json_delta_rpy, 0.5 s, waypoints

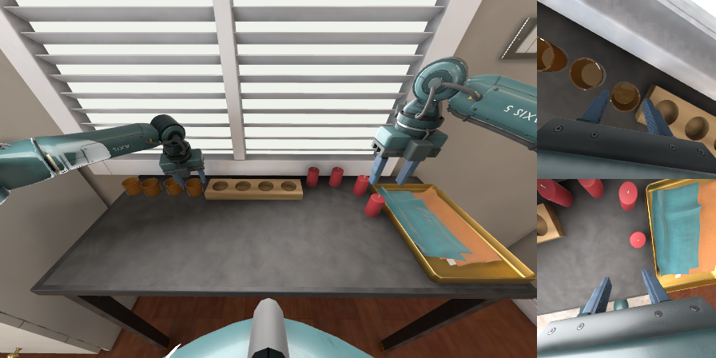R 450 -283 173, 1 0 -100, -1 -100 0, 55. L 587 256 58, 27 6 -96, 24 -97 1, 59. Base. Head 0 38. Camera 116 0 434, 79 0 -62, 0 -100 0

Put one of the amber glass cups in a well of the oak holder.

{"right": {"rotation": {"roll": 0.0, "pitch": 0.0, "yaw": 0.1}}, "left": {"position": {"x": 0.0, "y": 0.0, "z": -16.3}}, "base": {"forward": 0.0, "left": -0.2, "turn_left": 0.0}, "head": {"pan": -0.2, "tilt": 0.1}}
